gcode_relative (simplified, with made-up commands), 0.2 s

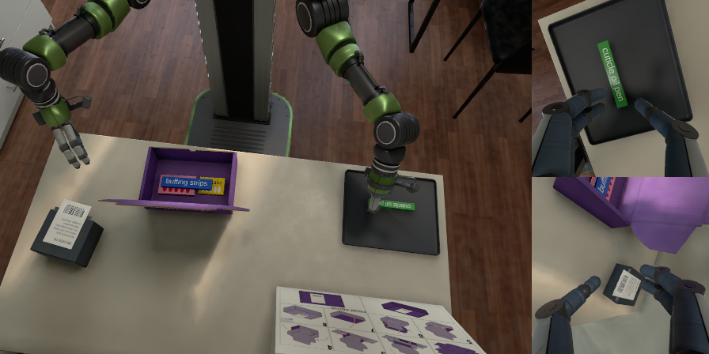R 513 -286 161, 58 40 -71, 59 39 71, 55, tips 0 -36 145, 12 35 147, -12 36 147. L 489 473 72, 2 26 -96, 92 -38 -8, 39, tips 0 29 146, 12 -28 146, -12 -28 146. Base. Camera 879 194 1034, -39 -3 -92, -12 99 2

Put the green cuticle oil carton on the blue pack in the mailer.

T1 G91 G1 X0.0 Y0.4 Z0.1 A0.0 B0.0 C0.0 S54.8
T2 G91 G1 X-1.2 Y19.8 Z-2.4 A-6.4 B-0.1 C10.3 S39.1
